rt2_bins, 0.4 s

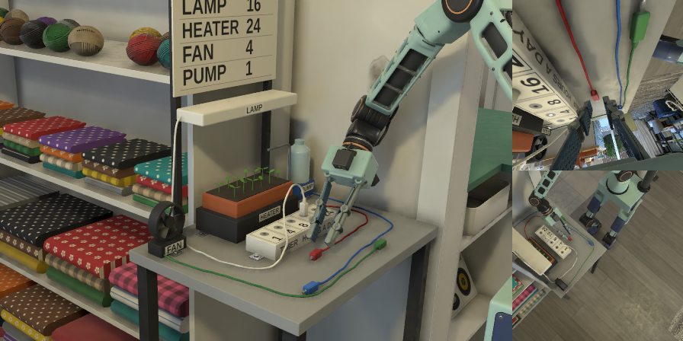R 481 -27 48, -4 67 -74, -100 -5 0, 27. Camera -102 966 538, 58 -76 -30, -79 -61 2

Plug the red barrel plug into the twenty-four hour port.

0 129 132 114 128 127 134 205
